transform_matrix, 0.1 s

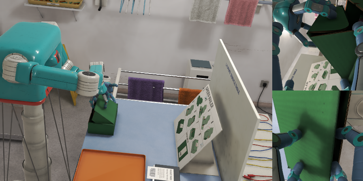R 374 -1 118, 12 0 -99, -72 69 -8, 69, tips 0 -40 122, 42 0 123, 0 42 123, -44 0 123. L 395 104 124, 18 -97 18, -70 -25 -67, 126, tips 0 73 123, 73 0 123, 0 -73 123, -69 0 122. Base. Camera 574 -1538 1087, -1 87 -49, 99 6 9
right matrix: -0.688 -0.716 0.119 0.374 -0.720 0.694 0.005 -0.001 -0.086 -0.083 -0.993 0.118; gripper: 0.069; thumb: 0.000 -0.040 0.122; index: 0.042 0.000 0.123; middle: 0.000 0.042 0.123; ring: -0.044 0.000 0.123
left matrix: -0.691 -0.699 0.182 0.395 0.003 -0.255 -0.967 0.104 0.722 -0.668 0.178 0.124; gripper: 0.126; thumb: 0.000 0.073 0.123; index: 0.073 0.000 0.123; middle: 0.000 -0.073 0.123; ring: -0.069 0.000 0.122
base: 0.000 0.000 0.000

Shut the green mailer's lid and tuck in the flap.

right matrix: -0.690 -0.714 0.117 0.376 -0.719 0.695 -0.001 -0.003 -0.081 -0.085 -0.993 0.115; gripper: 0.046; thumb: 0.000 -0.034 0.121; index: 0.031 0.000 0.121; middle: 0.000 0.031 0.121; ring: -0.030 0.000 0.121
left matrix: -0.664 -0.738 0.121 0.397 0.042 -0.199 -0.979 0.108 0.747 -0.645 0.163 0.114; thumb: 0.000 0.070 0.124; ring: -0.088 0.000 0.110
